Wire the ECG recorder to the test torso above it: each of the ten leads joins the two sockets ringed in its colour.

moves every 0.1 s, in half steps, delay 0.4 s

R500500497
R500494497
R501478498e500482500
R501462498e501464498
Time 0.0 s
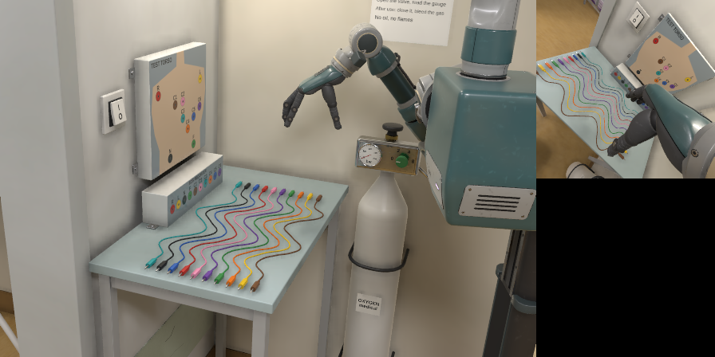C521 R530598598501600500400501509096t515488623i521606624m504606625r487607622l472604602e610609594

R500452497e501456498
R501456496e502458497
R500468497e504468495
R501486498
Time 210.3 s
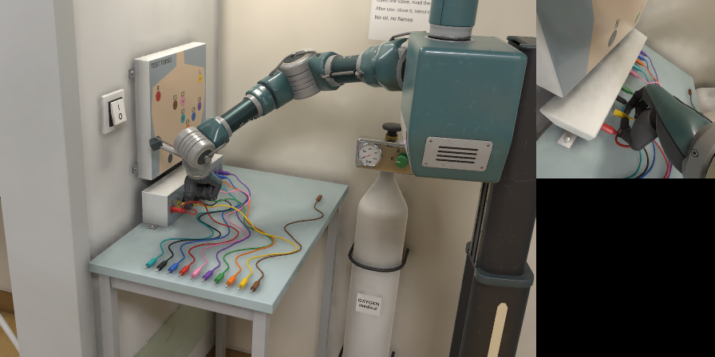C521 R460656603483598503534503594000t518535606i519555608m506545563r490543556l478542551e524572612

R493500501
hold
hold
R496500501
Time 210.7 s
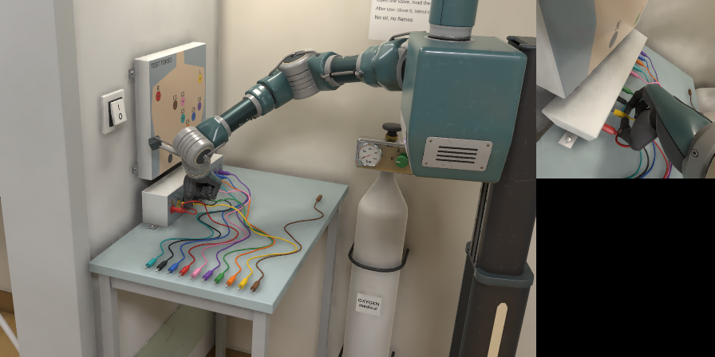C521 R460656603483598503534503594000t518535606i519556608m506545563r490543556l478542551e524572611

hold
hold
hold
R497500500503502506500
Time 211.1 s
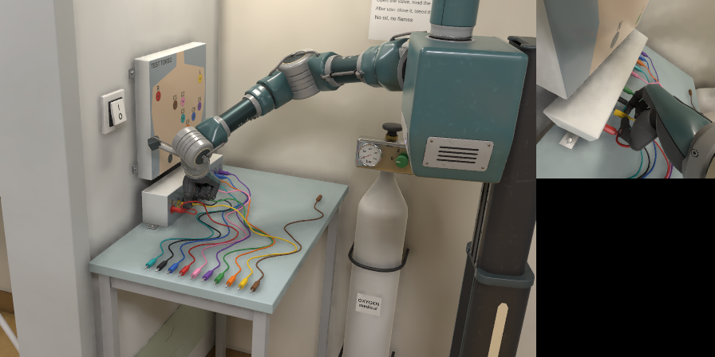C521 R460656603483598503534503594000t517535606i519556608m506545563r490543556l478542551e524572611

R499502499506502511500
R497506497508502514500
R496506499507502513500
R493504499504502507500
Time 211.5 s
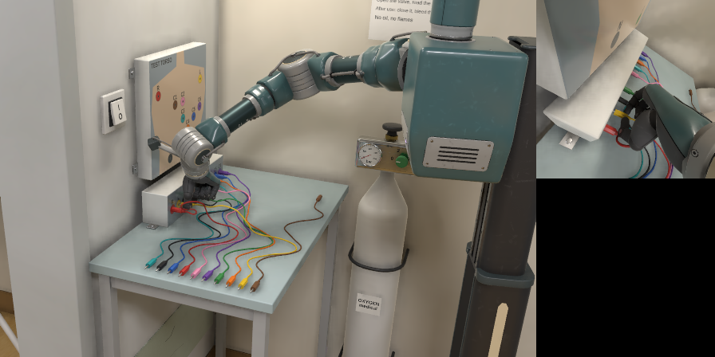C521 R460656603483598503534503594000t517535606i519556608m506545563r490543556l478542551e524572611

R493504501
R491504503501500501500
hold
hold
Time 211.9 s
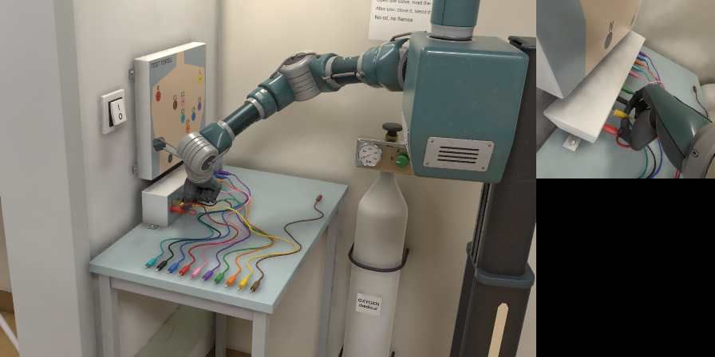C521 R459657603474596508536501593000t517535606i519556608m506545563r490543556l478542551e524573611

R500500500
R501498499t502515492i503485490
R504498499t501511494i502490493m500500503r500499502l500499501
Rt500503498i500499497m500499506r500499504l501498505
Rt500497500i499506499m500499510r500497507l500499506
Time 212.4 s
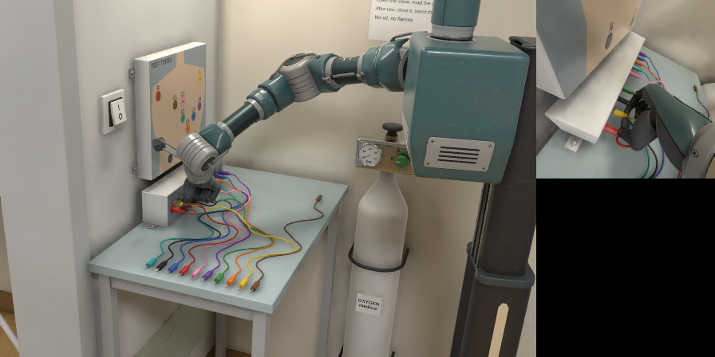C521 R459657603474596509536501593000t517535606i519555608m506545563r490543556l478542551e524573611

Rt500496501i499507500r500498507l501498507
Rt500496501i499506501m500500505r500499505
Rt500497501i499505501
R506502497497506503500t501498500r500500502l500500501
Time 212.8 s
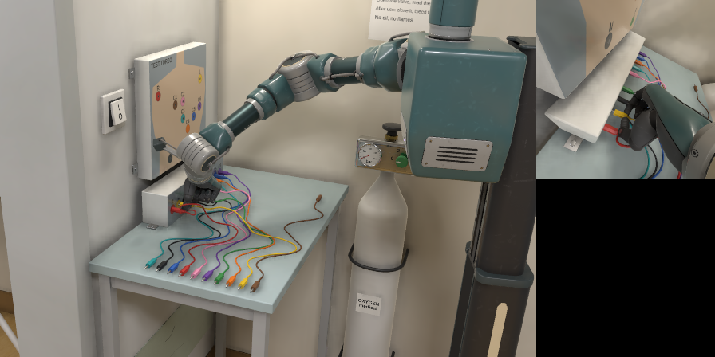C521 R459657603474596509536501593000t517535606i519556608m506544566r490542558l478541552e524573611

R511502494494512506500r500500501
R514504492491516508500
R514504492491518508500t500501500
R510502493493518510500i500499500
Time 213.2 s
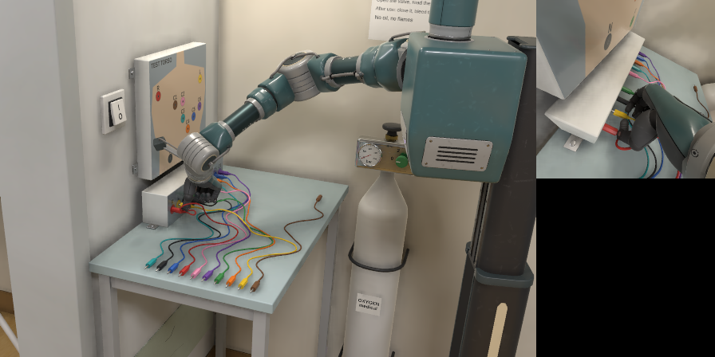C521 R459657603474596509536501593006t517531606i518563608m507543574r490540565l479539559e524573611

R506500497493518510500
R503498497493518510500i500498500
R501498499493516510500
R500502497493512507500
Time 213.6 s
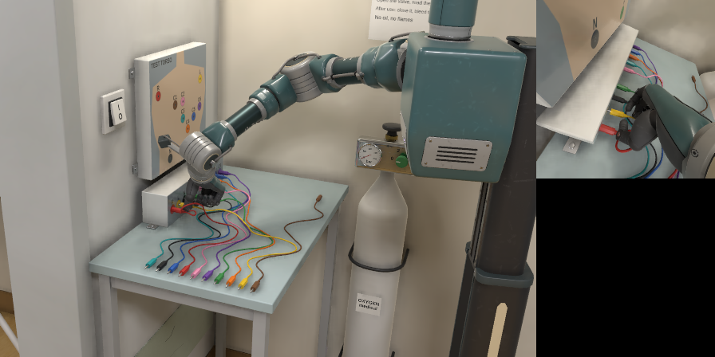C521 R461657602470595507545508589008t518531606i517565608m506543574r490540566l478539560e526574613

R499504499494508506500i500499500
hold
Ri500499500
R500500497500502500500
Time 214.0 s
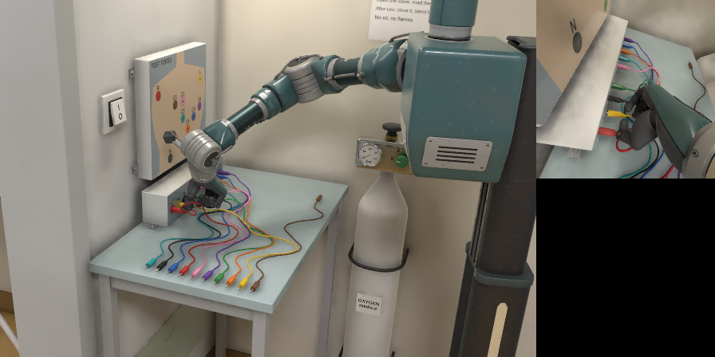C521 R461657602464593507555515582006t518532606i518563608m506543574r490540566l478539560e528575614

Rt500504500i501495500
hold
Rt500504500i501495500
Ri501494500
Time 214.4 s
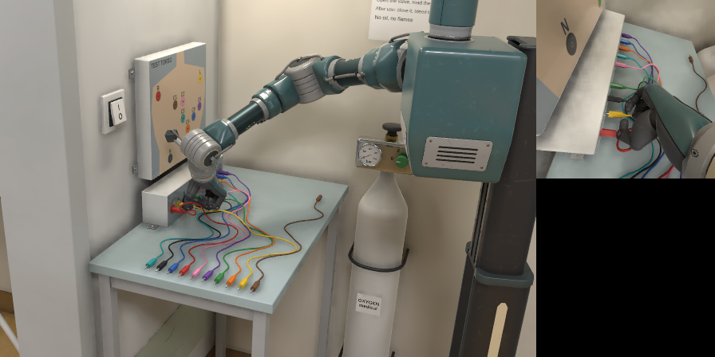C521 R461658602462592506557519580006t518532606i518562608m506543574r490540566l478539560e528575614

Rt500502500
Rt500497500i500499499
Rt501505497i501493496m500500499r500500499l501500499
Rt501511493i502488492m500500497r500500497l501500497
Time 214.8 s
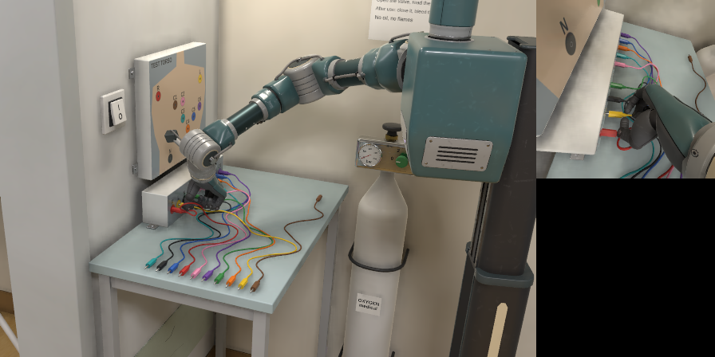C521 R461658602462592506558519579001t518535607i518559608m506543574r490540566l478539560e528575614

Rt502516491i503485491
Rm500500497r500500497l501500497
Rm500500497r500500497l501500497
Rt503515491m500500497r500500497
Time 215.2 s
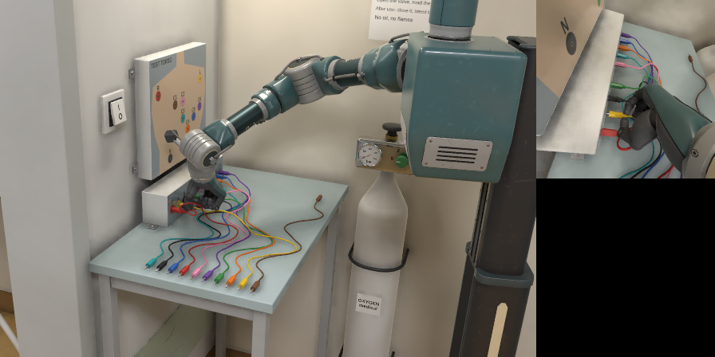C521 R461658602462592506558519579000t518535607i519555608m507543574r490540566l479539560e528575614

Rm500500497r500500497l500500498
Ri503488493m500500497r500501497l500500498
hold
Rt503516491m500500497r500501498l500501498
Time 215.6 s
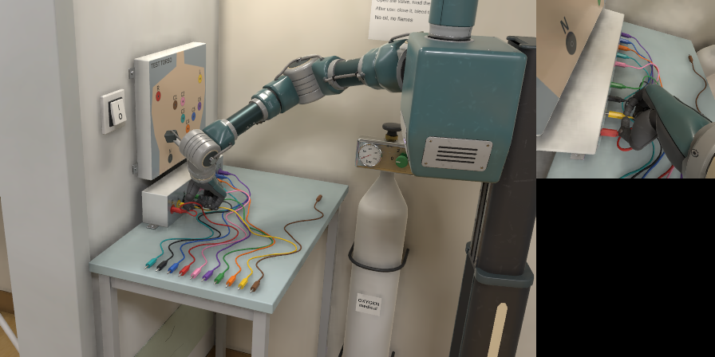C521 R461658602462592506558519579000t517536606i519551606m507544570r490540562l479539556e528575614

hold
R500500500
R497500500i503487492m500501499r499501499l500501499
R494498500
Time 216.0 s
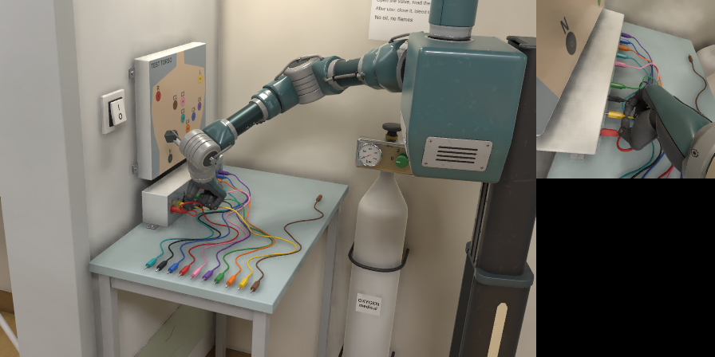C521 R461658602462592506558519579000t517537606i519551606m507544566r490540558l479539553e528575614

R490496501
R486496503r500502499l500501500
R484494504
R482494504
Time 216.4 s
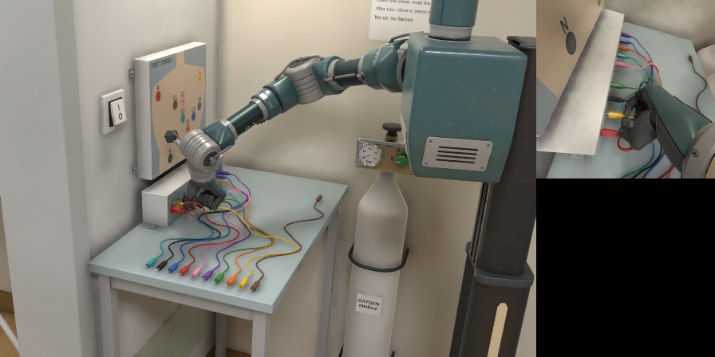C521 R461658602462592506558519579000t517537606i519552606m507544564r490541557l479540552e528575614

R479494504
R479494504
R476494507
R472494508
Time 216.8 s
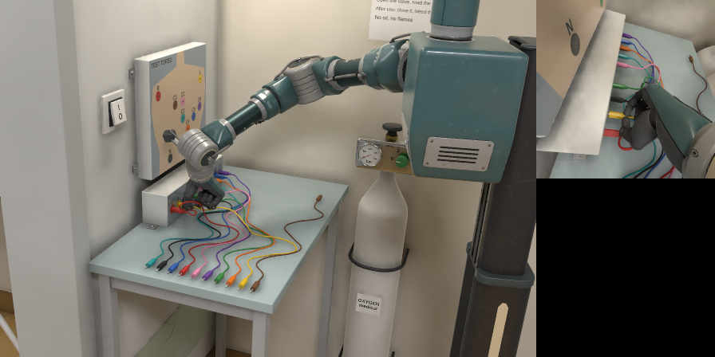C521 R460658602462592506558518579000t516537606i519552607m507545563r490543556l478541551e527575613

R469494508
hold
hold
R487496504t505517488i504482489
